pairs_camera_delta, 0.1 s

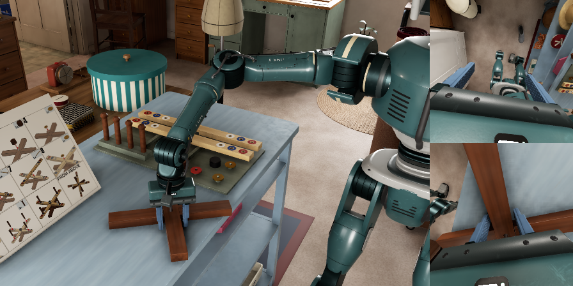R -106 203 1118, -2 87 49, -98 9 -18, 51. L 512 -28 751, -2 87 50, -82 -30 49, 110. Base. Camera 1604, 2 -87 -50

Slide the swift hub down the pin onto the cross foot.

R: position x=+0 y=+0 z=+0 rotation rx=-0.1 ry=+0.0 rz=-0.1 | L: position x=+0 y=+0 z=+0 | base forward=+0 left=+0 turn_left=+0.0
